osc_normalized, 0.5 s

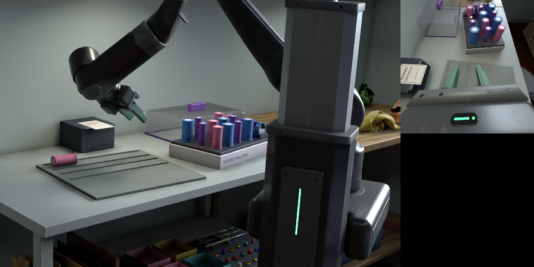R 121 538 136, 72 -24 -65, -28 -96 5, 40. Base. Camera -1404 -274 514, 90 37 -23, 39 -92 6

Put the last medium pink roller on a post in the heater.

[-0.492, 0.529, -0.183, 0.060, 0.073, -0.192, 0.27, 0.000, 0.000, 0.000]
